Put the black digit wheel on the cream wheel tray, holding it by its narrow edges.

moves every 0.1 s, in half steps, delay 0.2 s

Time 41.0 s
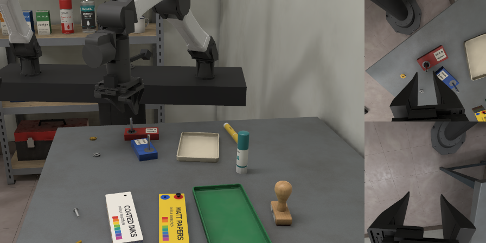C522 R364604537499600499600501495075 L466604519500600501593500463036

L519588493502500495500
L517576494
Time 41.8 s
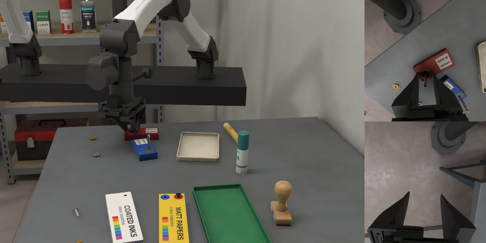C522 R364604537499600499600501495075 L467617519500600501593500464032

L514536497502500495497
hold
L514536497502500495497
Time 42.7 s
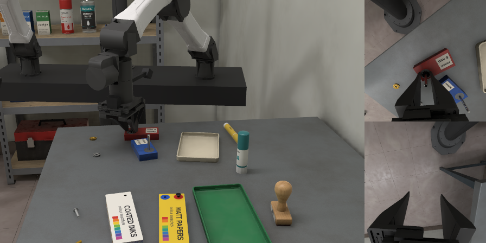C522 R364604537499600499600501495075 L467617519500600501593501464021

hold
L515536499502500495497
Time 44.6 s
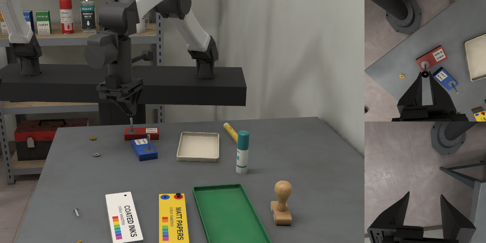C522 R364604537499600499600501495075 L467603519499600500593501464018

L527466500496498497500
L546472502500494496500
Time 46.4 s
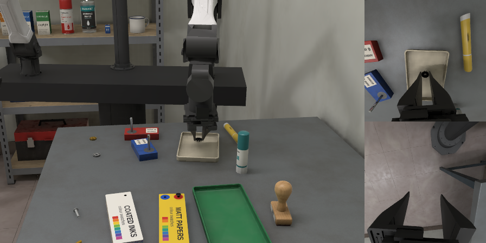C522 R364604537499600499600501495075 L511618507500600503600500505018

L506542504
hold
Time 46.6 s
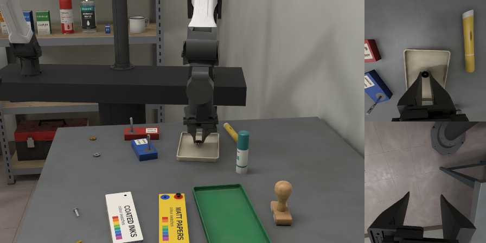C522 R364604537499600499600501495075 L511619506500600501600500505018

hold
hold
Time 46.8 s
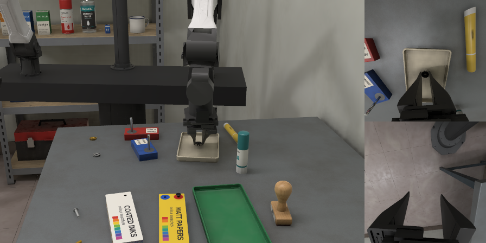C522 R364604537499600499600501495075 L511620506500600501600500505018

L506510504501502497500
L505494502499502498508
L505490502
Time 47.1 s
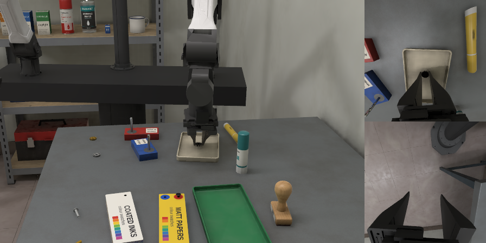C522 R364604537499600499600501495075 L511620506500600501600500505018

L506490499
hold
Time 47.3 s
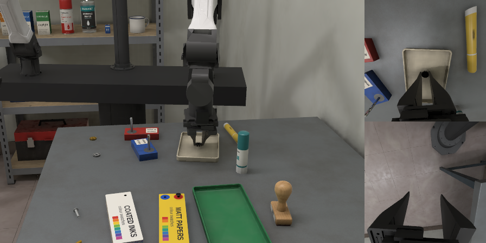C522 R364604537499600499600501495075 L511620506500600501600500505025

L505486502
L506464508501502497500
L507434514501502497510
L508400516
L508368516496502497512
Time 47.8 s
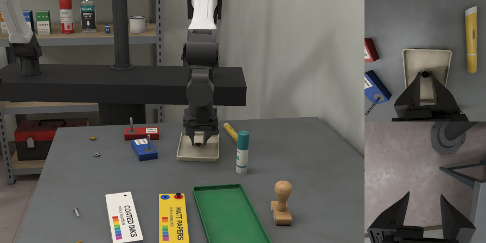C522 R364604537499600499600501495075 L511620506500600501600500505026

L507350523
L506352539492502497500
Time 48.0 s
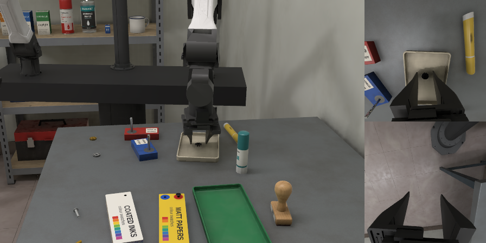C522 R364604537499600499600501495075 L511619508500600504600499505036

L506374548
L508408552
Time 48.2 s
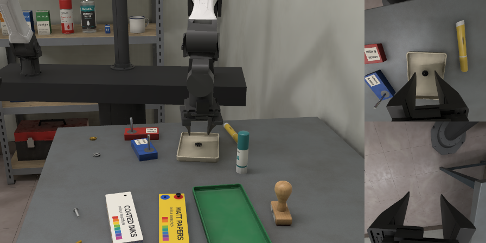C522 R364604537499600499600501495075 L511611508500600504600499505045

L509448547
hold
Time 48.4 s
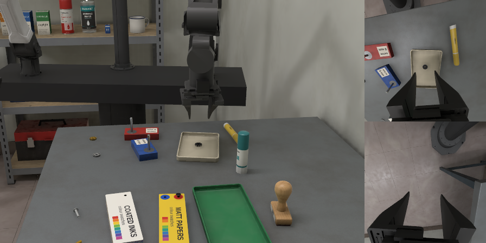C522 R364604537499600499600501495075 L511601510500600499600500505045

hold
hold
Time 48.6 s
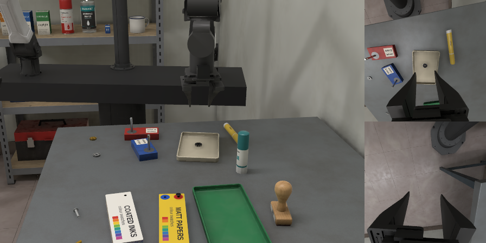C522 R364604537499600499600501495075 L511596512500600499600500505045

hold
hold
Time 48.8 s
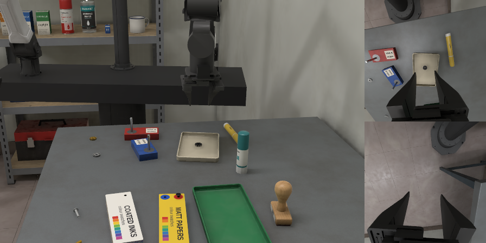C522 R364604537499600499600501495075 L511596514500600501600500505045

hold
hold
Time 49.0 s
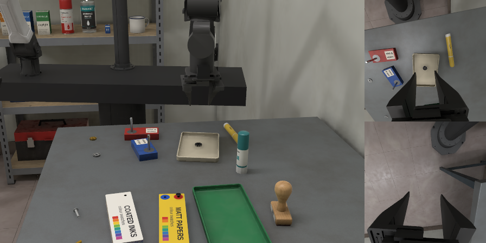C522 R364604537499600499600501495075 L511596514500600501600500505045

hold
hold
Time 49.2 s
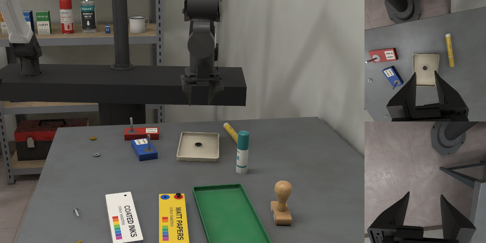C522 R364604537499600499600501495075 L511596514500600501600500505045

hold
hold
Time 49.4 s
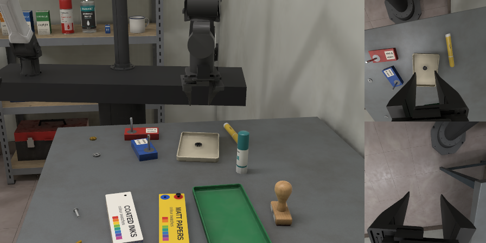C522 R364604537499600499600501495075 L511596514500600501600500505045

hold
hold
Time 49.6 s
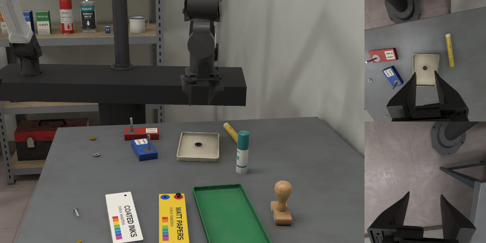C522 R364604537499600499600501495075 L511596514500600501600500505045

done
